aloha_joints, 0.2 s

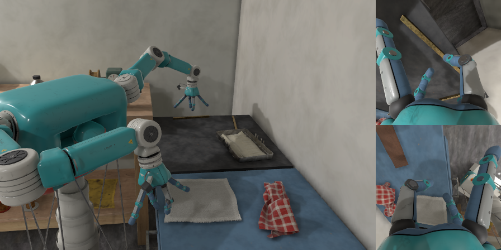R joints 89 41 -66 96 80 -91 -92, 517 -100 156, 25 2 -97, -93 27 -24, 31, tips 0 -22 123, 93 0 111, 0 22 123, -93 0 111. L joints 93 130 -139 58 -50 66 66, 29 827 67, 1 -1 -100, -73 69 -1, 30, tips 0 22 123, 96 0 109, 0 -22 123, -94 0 111. Torso joints 357. Base. Camera 950 -671 698, -49 78 -39, 84 54 3
[1.622, 2.275, -2.420, 1.010, -0.872, 1.161, 1.156, 0.24, 0.000, 0.022, 0.123, 0.096, 0.000, 0.109, 0.000, -0.022, 0.123, -0.094, 0.000, 0.111, 1.562, 0.710, -1.156, 1.667, 1.399, -1.587, -1.609, 0.24, 0.000, -0.022, 0.123, 0.093, 0.000, 0.111, 0.000, 0.022, 0.123, -0.093, 0.000, 0.111, 0.357, 0.000, 0.000, 0.000]

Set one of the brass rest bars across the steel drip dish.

[1.717, 2.279, -2.511, 0.987, -0.884, 1.137, 1.145, 0.24, 0.000, 0.021, 0.123, 0.096, 0.000, 0.109, 0.000, -0.022, 0.123, -0.096, 0.000, 0.108, 1.563, 0.710, -1.156, 1.668, 1.399, -1.588, -1.607, 0.24, 0.000, -0.022, 0.123, 0.096, 0.000, 0.109, 0.000, 0.022, 0.123, -0.096, 0.000, 0.108, 0.356, 0.000, 0.000, 0.000]
